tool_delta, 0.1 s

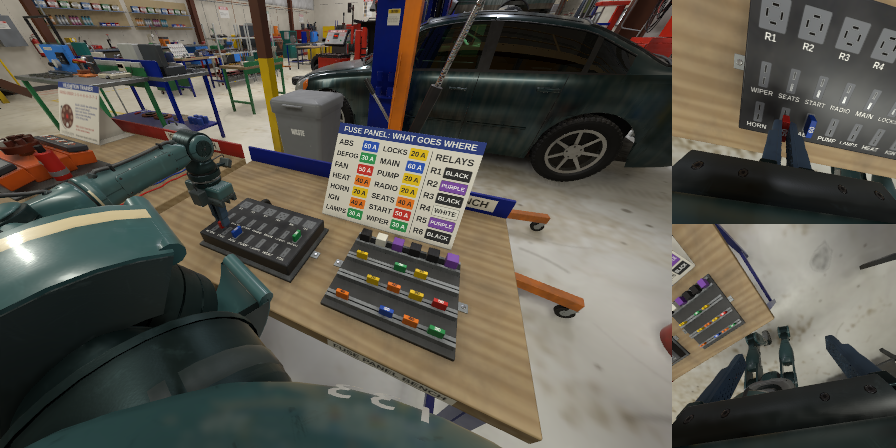R 395 48 44, 0 100 0, 73 0 -68, 110. L -312 398 490, -1 100 0, 91 1 -42, 8. Base. Head 43 40. Camera 488, 0 64 77, 100 0 0

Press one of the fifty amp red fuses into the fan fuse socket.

R500500500 L500500505500501499492 B500500500 E499500
